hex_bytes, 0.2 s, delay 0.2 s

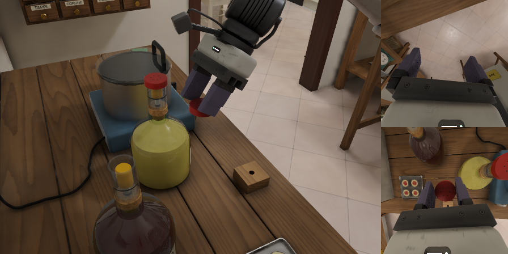R 18 296 457, -49 81 -33, -55 1 84, 44. L 419 208 172, -3 100 3, 3 -3 100, 94. Camera 555, 0 61 79, 100 0 0

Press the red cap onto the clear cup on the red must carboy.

A177268D484B83179EAB7801801800800800800000
